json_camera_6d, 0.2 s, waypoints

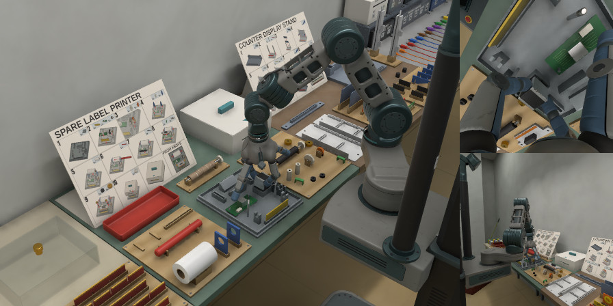R 94 76 1753, 8 76 64, -73 -39 56, 29, tips 0 -24 157, 117 0 144, 0 24 157, -125 0 137. Base. Camera 1130, 2 -82 -58
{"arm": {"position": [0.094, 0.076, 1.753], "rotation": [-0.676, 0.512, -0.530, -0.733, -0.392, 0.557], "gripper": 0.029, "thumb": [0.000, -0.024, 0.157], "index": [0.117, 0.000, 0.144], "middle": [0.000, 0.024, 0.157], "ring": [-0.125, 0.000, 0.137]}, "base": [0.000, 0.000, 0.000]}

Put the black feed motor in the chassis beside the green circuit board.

{"arm": {"position": [0.094, 0.079, 1.756], "rotation": [-0.677, 0.511, -0.529, -0.732, -0.392, 0.558], "gripper": 0.014, "thumb": [0.000, -0.006, 0.149], "index": [0.117, 0.000, 0.144], "middle": [0.000, -0.004, 0.141], "ring": [-0.125, 0.000, 0.137]}, "base": [0.000, 0.000, 0.000]}
